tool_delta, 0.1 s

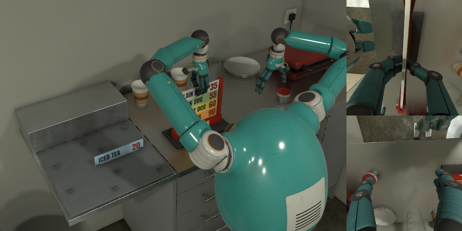R 438 1013 1585, 0 100 0, -85 0 -53, 126, tips 0 -75 146, 12 74 147, -12 74 147. L 112 982 1486, 3 100 -5, -53 6 85, 0, tips 0 10 145, 12 -7 147, -12 -7 146. Base. Camera 1199, 0 60 80, 100 0 0

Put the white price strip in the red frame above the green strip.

R500500500 L500500501500500500500t500501500i500499500m500499500
